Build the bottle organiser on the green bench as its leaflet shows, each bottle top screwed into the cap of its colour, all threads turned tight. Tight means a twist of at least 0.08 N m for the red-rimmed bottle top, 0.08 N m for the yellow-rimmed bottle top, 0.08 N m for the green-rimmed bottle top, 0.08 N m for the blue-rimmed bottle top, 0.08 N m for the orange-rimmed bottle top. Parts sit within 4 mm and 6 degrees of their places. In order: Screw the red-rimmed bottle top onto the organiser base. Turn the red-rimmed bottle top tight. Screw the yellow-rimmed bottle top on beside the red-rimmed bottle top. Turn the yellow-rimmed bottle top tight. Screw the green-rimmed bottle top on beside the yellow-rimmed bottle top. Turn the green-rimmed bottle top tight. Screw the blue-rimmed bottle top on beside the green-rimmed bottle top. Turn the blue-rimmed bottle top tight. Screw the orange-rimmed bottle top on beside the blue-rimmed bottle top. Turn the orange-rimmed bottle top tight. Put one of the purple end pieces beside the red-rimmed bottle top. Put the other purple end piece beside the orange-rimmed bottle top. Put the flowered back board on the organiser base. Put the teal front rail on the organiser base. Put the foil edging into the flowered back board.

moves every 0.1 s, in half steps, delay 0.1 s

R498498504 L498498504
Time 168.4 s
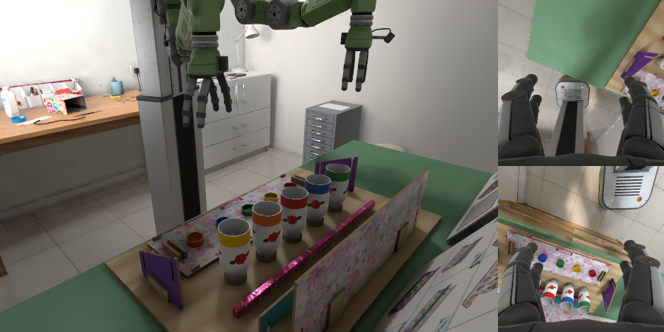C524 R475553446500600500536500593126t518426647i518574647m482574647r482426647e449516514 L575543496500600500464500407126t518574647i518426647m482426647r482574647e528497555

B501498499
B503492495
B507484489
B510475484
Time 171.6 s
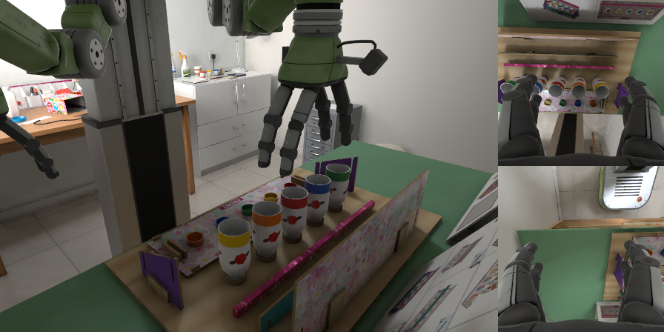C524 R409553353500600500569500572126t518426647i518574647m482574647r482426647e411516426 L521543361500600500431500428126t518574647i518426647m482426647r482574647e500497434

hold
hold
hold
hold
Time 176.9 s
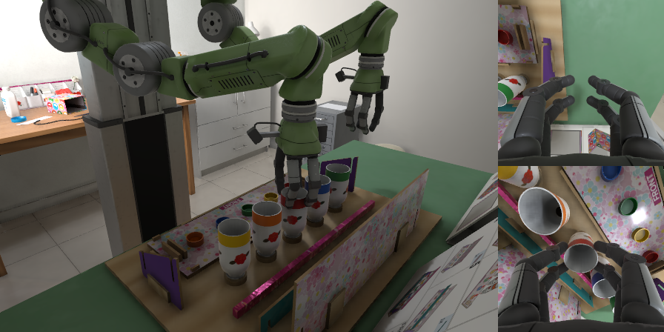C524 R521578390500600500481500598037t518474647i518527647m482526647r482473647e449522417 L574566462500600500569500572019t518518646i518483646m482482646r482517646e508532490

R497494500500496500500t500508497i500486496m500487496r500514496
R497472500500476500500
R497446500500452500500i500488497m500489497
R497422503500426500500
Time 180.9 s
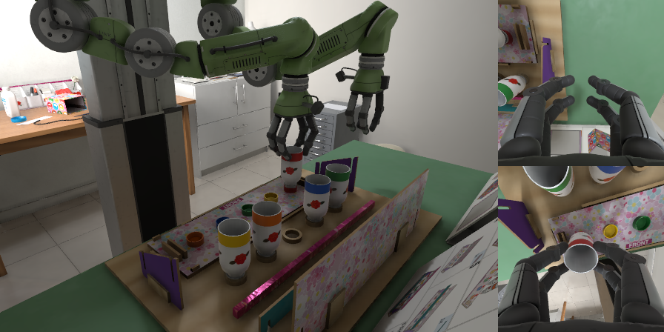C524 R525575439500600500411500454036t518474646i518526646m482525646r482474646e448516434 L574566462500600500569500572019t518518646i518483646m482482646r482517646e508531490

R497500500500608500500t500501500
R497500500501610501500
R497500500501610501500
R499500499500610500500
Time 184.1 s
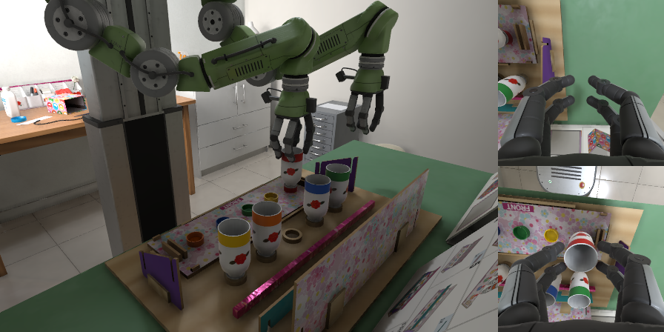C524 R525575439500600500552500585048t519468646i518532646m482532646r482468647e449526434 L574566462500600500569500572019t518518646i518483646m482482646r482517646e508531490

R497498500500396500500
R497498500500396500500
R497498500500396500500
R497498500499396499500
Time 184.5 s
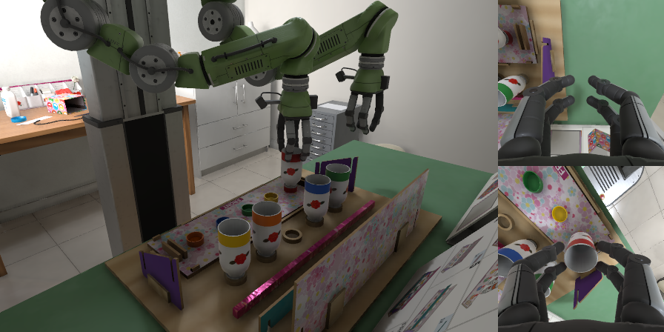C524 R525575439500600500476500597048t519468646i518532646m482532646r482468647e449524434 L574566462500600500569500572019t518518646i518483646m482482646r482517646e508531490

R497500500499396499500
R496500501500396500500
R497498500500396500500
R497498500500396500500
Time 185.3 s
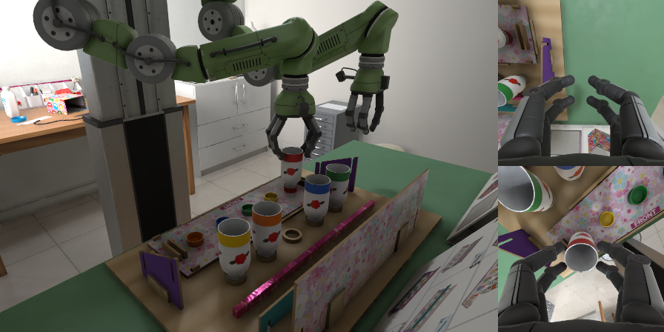C524 R525575439500600500403500475048t519468646i518532646m482532646r482468647e448519434 L574566462500600500569500572019t518518646i518483646m482482646r482517646e508531490

R497500500499396499500t500505500i500495500m500495500r500505500
R497498500499404499500
R497498500500440500500t500504500i500496500m500495500r500505500
Rt500504500i500496500m500496500r500505500
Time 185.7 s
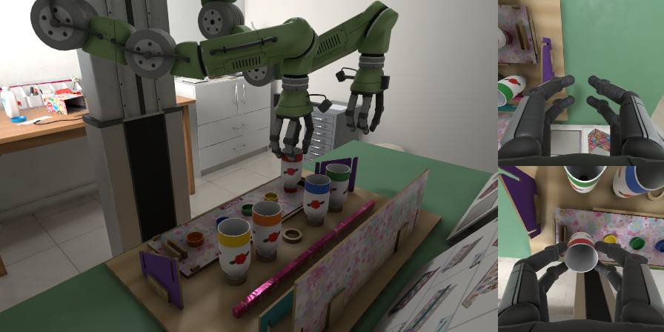C524 R525575439500600500444500417040t519472646i518528646m482528646r482472647e448517434 L574566462500600500569500572019t518518646i518483646m482482646r482517646e508531490

Rt500502499r500504499
Rt500503499i500496499m500496499r500504499
R497498500500508500500
R497498500500542500500e500488500 Le501502499
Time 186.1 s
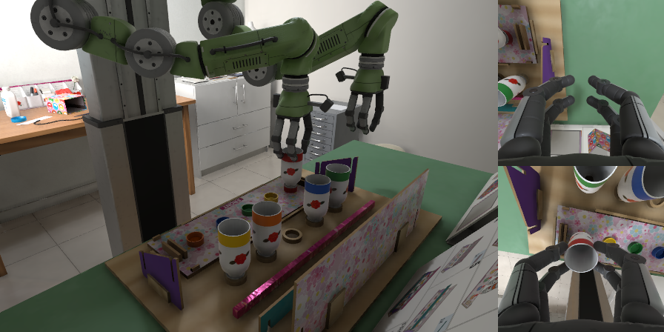C524 R525575439500600500447500415037t519474646i518526646m482527646r482474646e448516434 L574566462500600500569500572019t518518646i518483646m482482646r482517646e508531490

R497498500500580500500
R497498500500598500500
R497498500500602500500
R497498500500604500500
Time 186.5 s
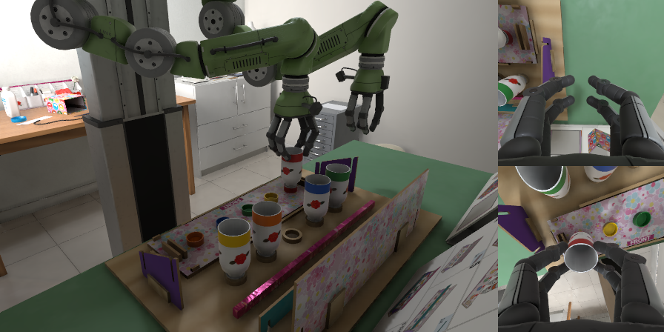C524 R525575439500600500408500460037t519474646i518526646m482527646r482474646e448516434 L574566462500600500569500572019t518518646i518483646m482482646r482517646e508531490

R497498500500602500500
R497498500500602500500
R497498500500602500500
R497498500500600500500
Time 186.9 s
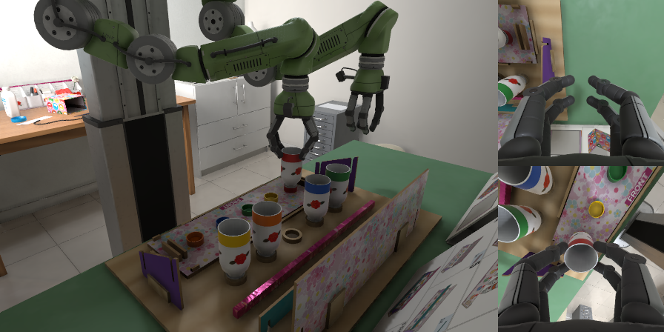C524 R525575439500600500407500536036t519474646i518526646m482526646r482474646e448519434 L574566462500600500569500572019t518518646i518483646m482482646r482517646e508531490

R497498500500602500500
R497500500500602500500
R497500500500602500500
R497498500500602500500
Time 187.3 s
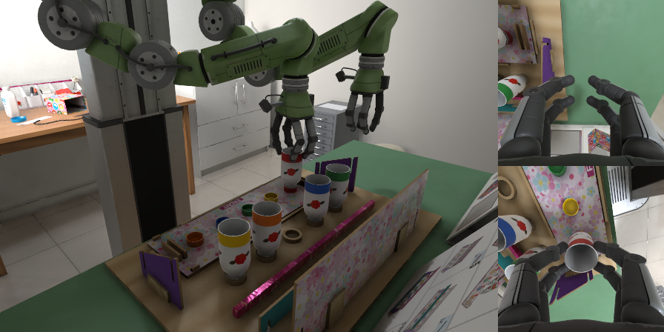C524 R525575439500600500458500591036t519474646i518526646m482526646r482474646e449522434 L574566462500600500569500572019t518518646i518483646m482482646r482517646e508531490

R497498500501602499500
R497498500501602499500
R497498500501602501500
R497500500501602501500
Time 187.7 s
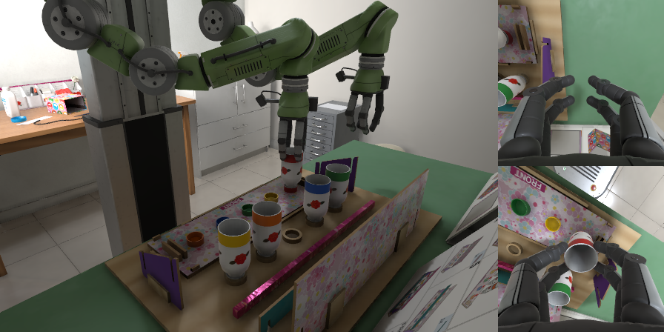C524 R525575439501600500534500594036t519474646i518526646m482527646r482474646e449525434 L574566462500600500569500572019t518518646i518483646m482482646r482517646e508531490

R497498500500600500500
R497498500500602500500
R497498500500602500500
R497498500500602500500
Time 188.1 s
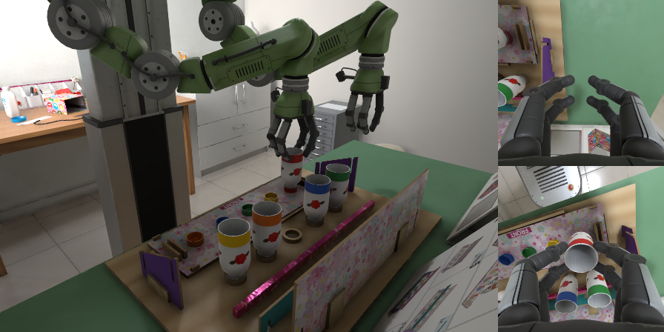C524 R525575439500600500590500543036t519474646i518526646m482527646r482475646e449527434 L574566462500600500569500572019t518518646i518483646m482482646r482517646e508531490

R497500500501600499500t500501500i500498500r500502500
R497500500501592499500i500499500m500499500r500501500
R494498500500580500500t500499500i500501500m500501500r500500499
R497498500500562500500t500498500m500501500r500499500
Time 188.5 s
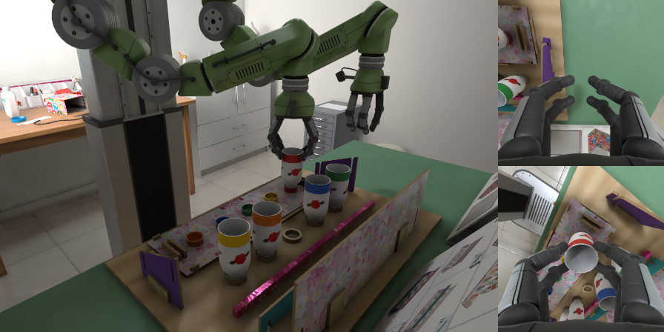C524 R525575439500600500596500473037t519474646i518526646m482528646r482474647e450530434 L574566462500600500569500572019t518518646i518483646m482482646r482517646e508531490

R497498500500544500500t500497500i500502500m500502500r500498500
R497498500500528500500t500497500i500502500m500503500r500498500
R497498500500516500500t500497500i500504500m500503500r500497500
R497498500500508500500t500497500m500503500r500496500
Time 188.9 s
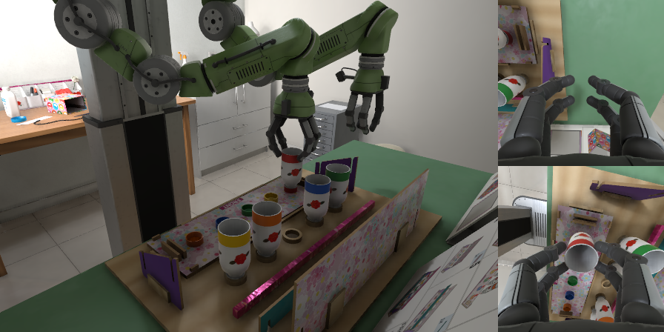C524 R525575439500600500584500446042t519471646i518528646m482530646r482472646e450530434 L574566462500600500569500572019t518518646i518483646m482482646r482517646e508531490

Ri500503500
hold
hold
R496472496501496499500t500499500i500501500m500501500r500498500
R490452484501488499500
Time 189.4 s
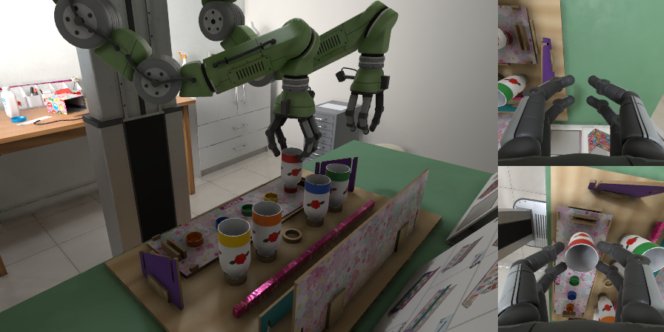C524 R525575439500600500583500444048t519468646i518532646m482532646r482469646e450530434 L574566462500600500569500572019t518518646i518483646m482482646r482517646e508531490

R475464449500458500500
R460486413499428501500
R452498393499414501500
R450502386500408500500
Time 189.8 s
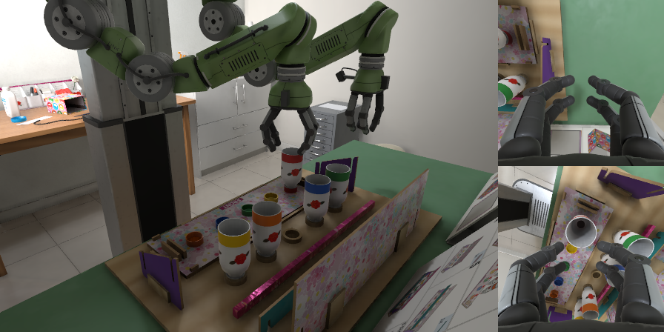C524 R521568429501600500596500471049t519467646i518532646m482533646r482467646e447528430 L574566462500600500569500572019t518518646i518483646m482482646r482517646e508531490

R450502386499406499500
R452502388497406500500
R452504388497408500500
R452502388497408500500
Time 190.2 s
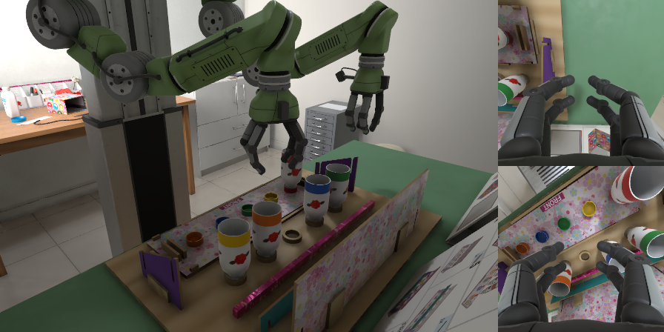C524 R511568404501600501592499540049t519467646i518532646m482533646r482467646e438527423 L574566462500600500569500572019t518518646i518483646m482482646r482517646e508531490

R450502389497406500500
R452502388497406500500
R453502389497410500500
R456504398497414500500
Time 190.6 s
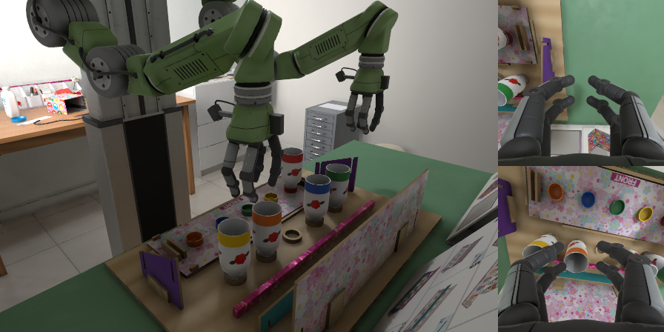C524 R500569379501600501544499590049t519467646i518532646m482533646r482467646e435523417 L574566462500600500569500572019t518518646i518483646m482482646r482517646e508531490

R466516425497422500500
R478524454497434500500
R489518480497460500500
hold
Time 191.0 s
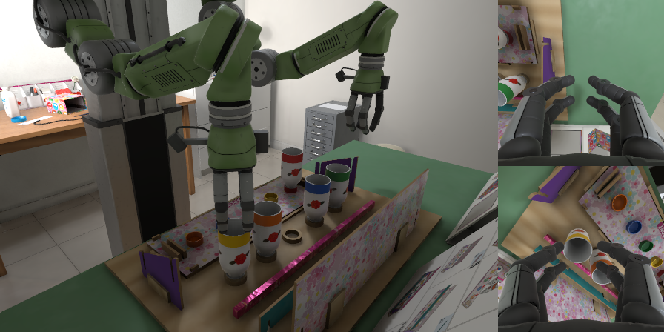C524 R493572362501600501487499599049t519467646i518532646m482533646r482467646e435521411 L574566461500600500569500572019t518518646i518483646m482482646r482517646e508531490

hold
hold
R499508501
R501518501499500501500t500502500i500498500m500497500r500502500
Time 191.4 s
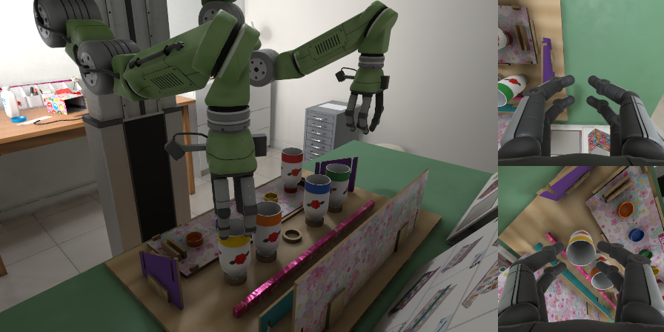C524 R493573362500600500481500598049t519467646i518532646m482533646r482467646e435521411 L574566462500600500569500572019t518518646i518483646m482482646r482517646e508531490

R500520500i500497500m500496500r500503500
R499518501t500506500i500491499m500491499r500509499
R499512501t500504500i500496500m500496500r500504500
R499506501t500504500i500496500m500496500r500504500
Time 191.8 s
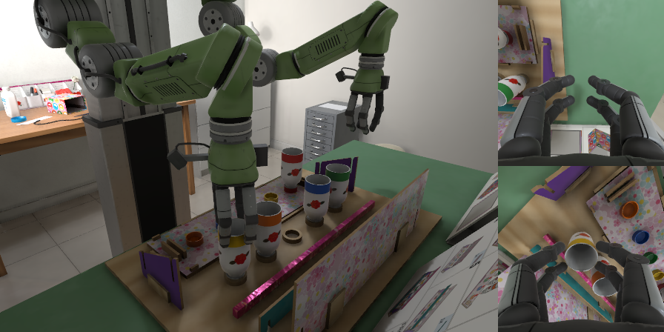C524 R493577362500600500481500598043t519470646i518529646m482529646r482470646e435522411 L574566462500600500569500572019t518518646i518483646m482482646r482517646e508531490

Rt500499500i500500501m500500501r500500501
Rt500503499i500495499m500495499r500505499
R497498500t500507498i500490497m500490497r500510497
R497494500500496500500t500509498i500487496m500487496r500513496
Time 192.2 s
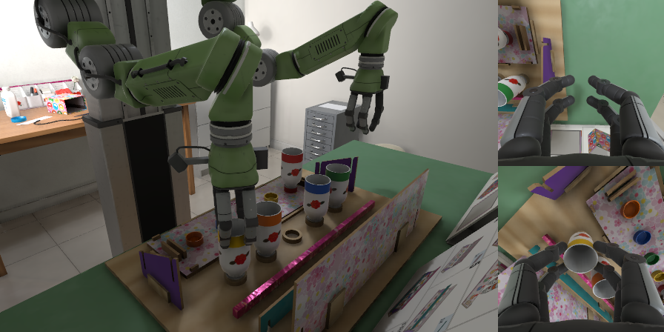C524 R493578362500600500481500598037t519473646i518526646m482525646r482474646e435523411 L574566462500600500569500572019t518518646i518483646m482482646r482517646e508531490

R499470501500478500500
R497442503500456500500i500489497
R500412506500430500500
R500396511500410500500
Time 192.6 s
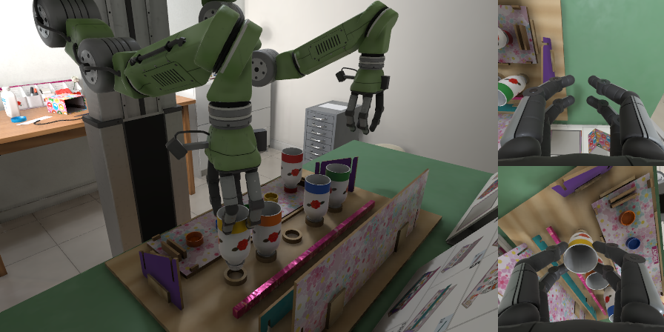C524 R493570362500600500458500591034t519474646i518525646m482524646r482475646e435520411 L574566462500600500569500572019t518518646i518483646m482482646r482517646e508531490

R505392523500398500500
R509404538500394500500
R518436567500396500500e501464521
R526468595501398501500e500494531
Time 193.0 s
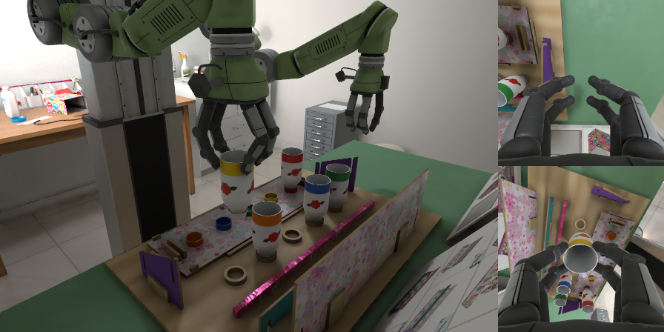C524 R495548368501600499407501536034t519474646i518525646m482524646r482475646e435507413 L574566462500600500569500572019t518518646i518483646m482482646r482517646e508531490

R530488611500400503500e501506535
R533496616500400500500e501508535
R534500618500402500500e502504531
R534500618501402501500e508504528
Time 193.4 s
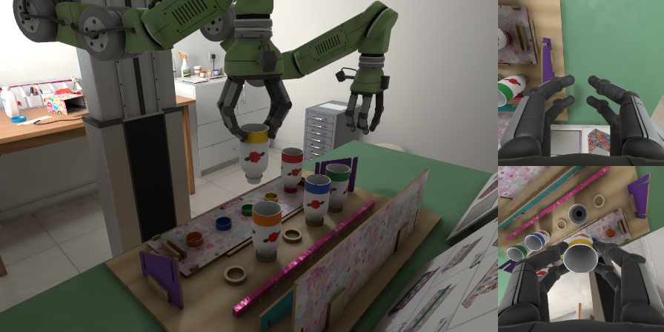C524 R503546392500600499408500461034t519474646i518525646m482524646r482475646e434507421 L574566462500600500569500572019t518518646i518483646m482482646r482517646e508532490

R533500619503402500500e512500527
R531504615503402500500e512494527
R527524596503400500500e511498523
R520550575501396499500
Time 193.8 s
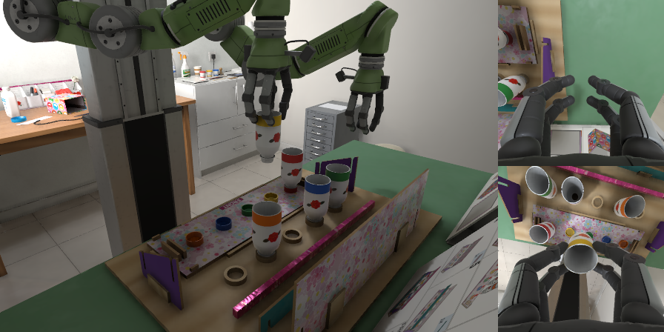C524 R510547418500600499459499409034t519474646i518525646m482524646r482475646e436506427 L574566462500600500569500572019t518518646i518483646m482482646r482517646e508531490

R509582541501400499500
R501602513501410499500
R499592499501428499500
R497566497501448499500
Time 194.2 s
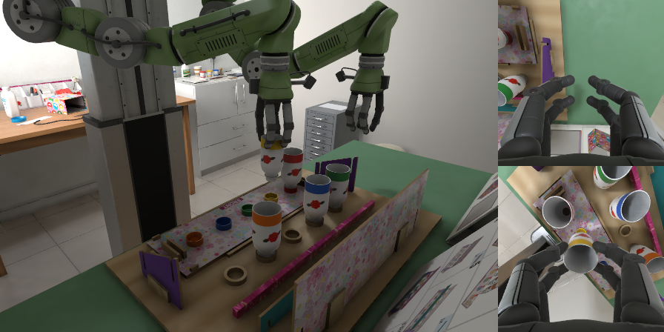C524 R512565426499600499529499404034t519474646i518525646m482524646r482475646e436511430 L574566462500600500569500572019t518518646i518483646m482482646r482517646e508531490

R499534499501472499500
R497510500
hold
R497500500
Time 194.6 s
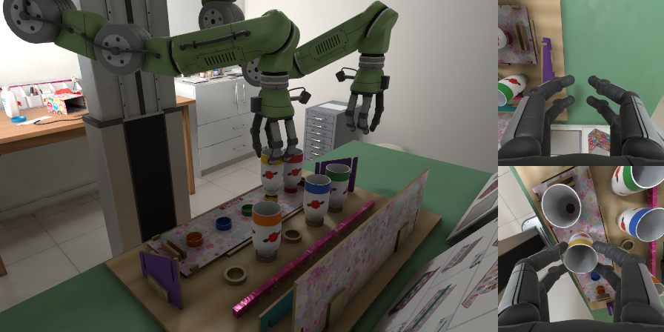C524 R512571425500600500546500411034t519474646i518525646m482524646r482475646e435514430 L574566462500600500569500572019t518518646i518483646m482482646r482517646e508531490

Rt500506498i500490498m500491498r500510498
R496508499501500499500t500505499i500493499m500493499r500508499
R496514499t500504499i500494499m500494499r500506499
R496516499t500503499i500495499m500495499r500505499
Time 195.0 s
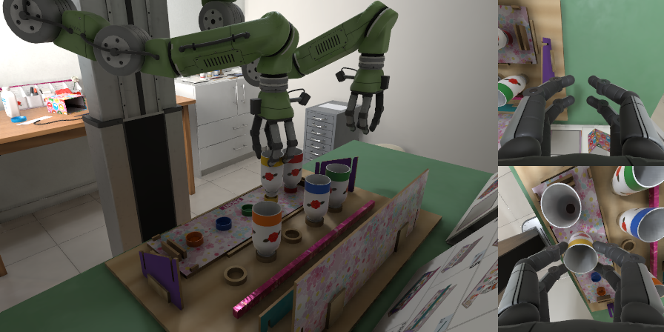C524 R512573425500600500546500411035t519474646i518525646m482525646r482475646e435515430 L574566462500600500569500572019t518518646i518483646m482482646r482517646e508531490

R497512500499508499500i500495499r500504499
R497506500500546500500t499502499i500496499m500496499
R497502500500586500500r500504499
R497502500500606500500t500502500m500497499r500503499
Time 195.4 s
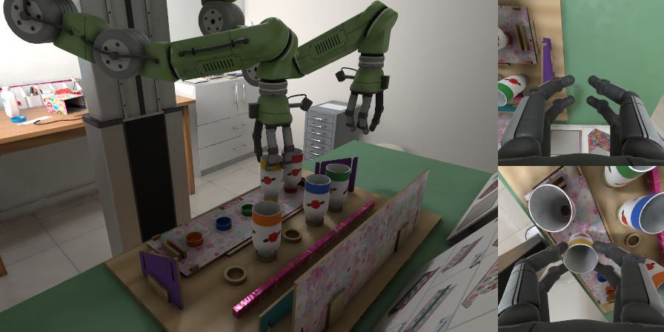C524 R512575425500600500524500403036t518474646i518525646m482525646r482474646e435516430 L574566462500600500569500572019t518518646i518483646m482482646r482517646e508531490

R497502500500610500500i500497499
R497502500501610499500
R497502500501610499500
R497502500500612500500
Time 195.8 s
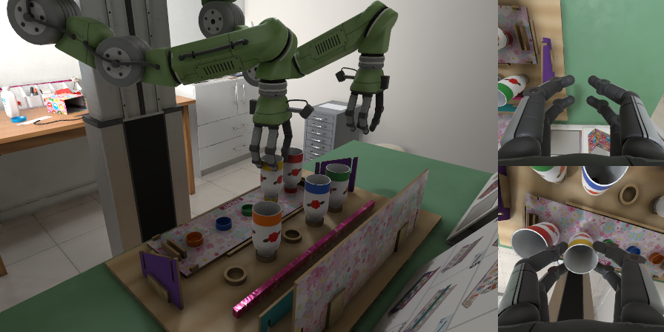C524 R512575425501600500445501417036t519474646i518525646m482525646r482474646e435520430 L574566462500600500569500572019t518518646i518483646m482482646r482517646e508531490

R497502500501610501500r500503500
R499502501501610501500i500497500
R497502500500610500500
R497502500500610500500
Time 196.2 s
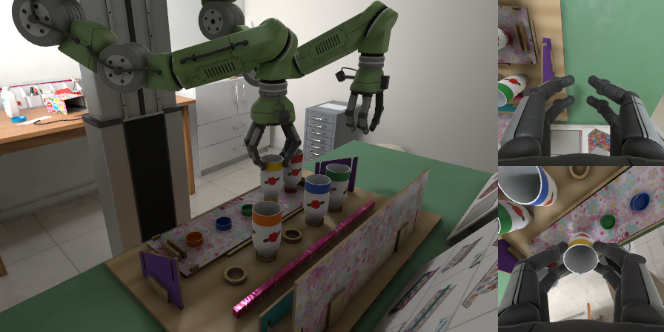C524 R512575425501600500401501485036t519474646i518526646m482526646r482474646e435523430 L574566462500600500569500572019t518518646i518483646m482482646r482517646e508531490

R497502500500610500500
R497502500501610501500
R497502500501610501500
R497502500500610500500
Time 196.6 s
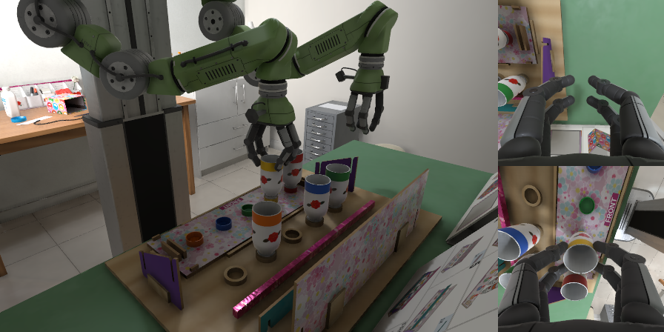C524 R512575425500600500423500563036t519474646i518526646m482525646r482474646e436527430 L574566462500600500569500572019t518518646i518483646m482482646r482517646e508531490

R497502500500610500500
R497502500500610500500
R497502500503610500500
R497502500503610500500
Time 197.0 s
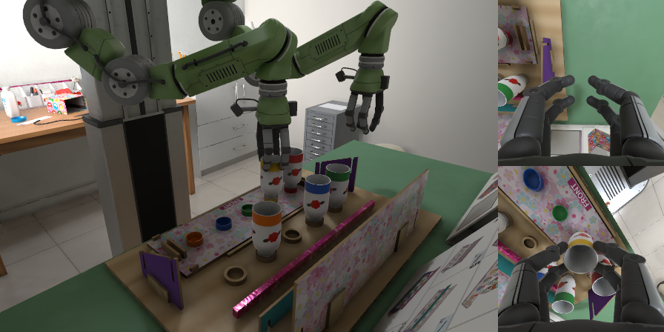C524 R512575425501600500495500600036t519474646i518525646m482525646r482474646e437530430 L574566462500600500569500572019t518518646i518483646m482482646r482517646e508531490

R496502499501610501500
R497502500500610500500
R497502500500610500500
R497502500501610501500
